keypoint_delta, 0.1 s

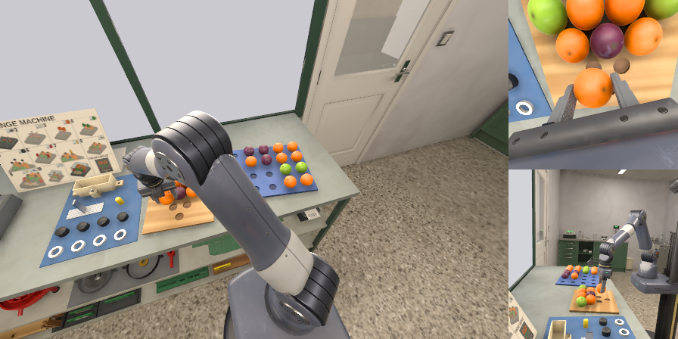R -336 611 396, -4 100 8, 93 1 36, 53. Base. Camera 703, 0 75 66, 100 0 0

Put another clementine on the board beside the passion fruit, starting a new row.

R499525502504500503496500499 B500500500
